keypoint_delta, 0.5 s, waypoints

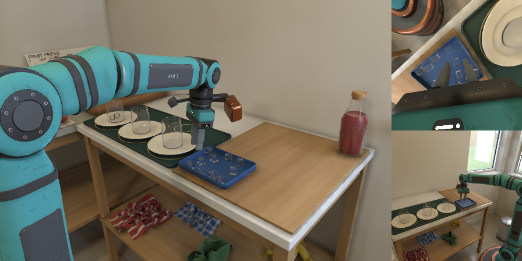R -13 411 847, -12 99 -4, -36 -1 93, 31. Camera 500, -2 40 92, 100 4 0

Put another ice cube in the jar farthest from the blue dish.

R501547499502500498501501497
